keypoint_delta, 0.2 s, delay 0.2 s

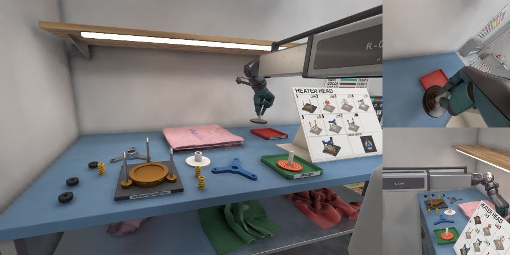R 340 155 872, -1 100 0, 78 0 63, 5, tips 14 37 122, 24 56 121, 6 58 123, -8 28 64, -17 31 56. Base. Camera 291, 1 26 96, 100 -2 0

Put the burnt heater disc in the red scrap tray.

R573516554503499507500499493t501512495i499494498m500494497r500500498l501500501 B500500500
